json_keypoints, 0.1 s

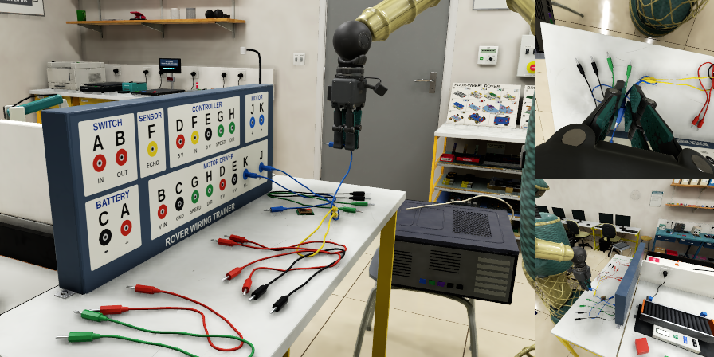R 569 -240 1021, 0 1 -100, 12 99 1, 11. Camera 225 888 1233, 42 -87 -25, -90 -44 1
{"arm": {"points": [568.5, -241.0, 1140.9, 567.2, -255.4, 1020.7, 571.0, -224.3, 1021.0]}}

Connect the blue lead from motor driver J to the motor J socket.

{"arm": {"points": [589.3, -256.0, 1158.5, 588.5, -266.2, 1038.6, 590.3, -246.2, 1038.5]}}
